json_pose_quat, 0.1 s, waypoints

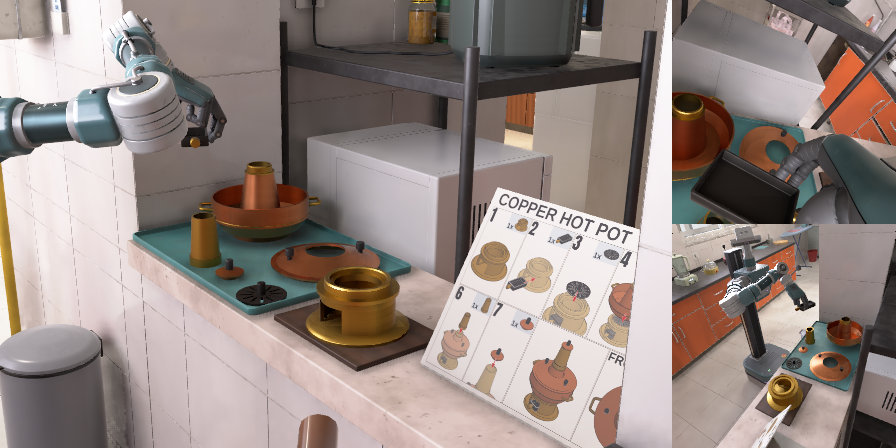R 499 -85 281, 7 16 -98, 94 -34 1, 46, tips 15 16 124, 24 77 125, 6 77 125, -10 43 56, -22 42 51. Base. Camera -86 -1619 629, 48 82 -31, 86 -50 0
{"arm": {"position": [0.499, -0.085, 0.281], "rotation": [0.047, -0.816, -0.571, -0.075], "gripper": 0.046, "thumb": [0.015, 0.016, 0.124], "index": [0.024, 0.077, 0.125], "middle": [0.006, 0.077, 0.125], "ring": [-0.010, 0.043, 0.056], "little": [-0.022, 0.042, 0.051]}, "base": [0.000, 0.000, 0.000]}

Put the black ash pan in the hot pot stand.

{"arm": {"position": [0.484, -0.210, 0.324], "rotation": [0.037, -0.894, -0.439, -0.081], "gripper": 0.032, "thumb": [0.018, 0.045, 0.117], "index": [0.023, 0.062, 0.122], "middle": [0.006, 0.062, 0.121], "ring": [-0.010, 0.044, 0.056]}, "base": [0.000, 0.000, 0.001]}
